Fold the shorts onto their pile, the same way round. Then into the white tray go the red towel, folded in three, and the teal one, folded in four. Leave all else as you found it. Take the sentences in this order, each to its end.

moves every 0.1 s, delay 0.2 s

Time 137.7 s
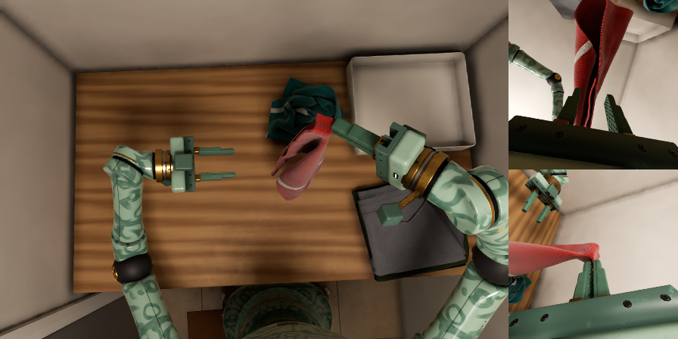C582 R529650287425537555470407522004e610683227 L488710280598517505495500600039e424746217

hold
hold
hold
hold
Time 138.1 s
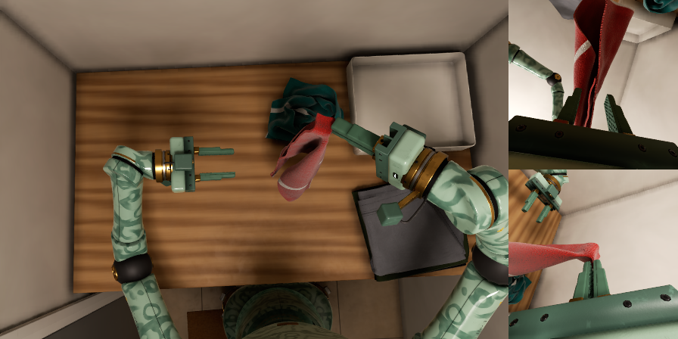C582 R529650287425537555470407522004e610683227 L488710280598517505495500600039e424746217

hold
hold
hold
hold
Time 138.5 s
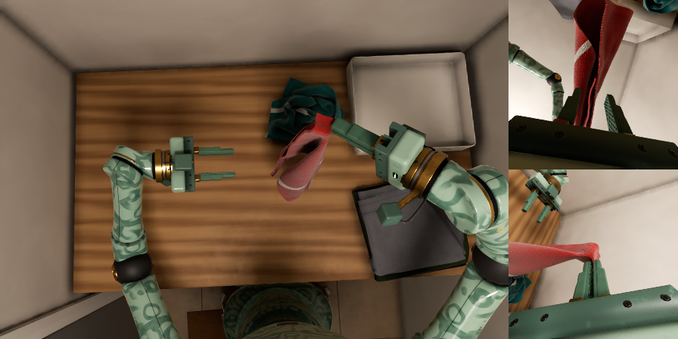C582 R529650287425537555470407522004e610683227 L488710280598517505495500600039e424746217

hold
hold
hold
hold
